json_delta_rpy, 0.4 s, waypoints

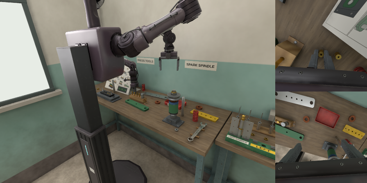R 437 -275 317, 0 0 -100, 26 -97 0, 110. L 518 119 20, 0 0 -100, 94 35 0, 15. Base. Camera -504 -678 561, 74 56 -37, 57 -82 -8

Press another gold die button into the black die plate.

{"right": {"position": {"x": 0.1, "y": 0.0, "z": 0.1}}, "left": {"position": {"x": -15.0, "y": 26.3, "z": 72.8}, "rotation": {"roll": -0.1, "pitch": -0.2, "yaw": 0.0}, "grip": 0.00}, "base": {"forward": 0.2, "left": 0.0, "turn_left": 0.0}}
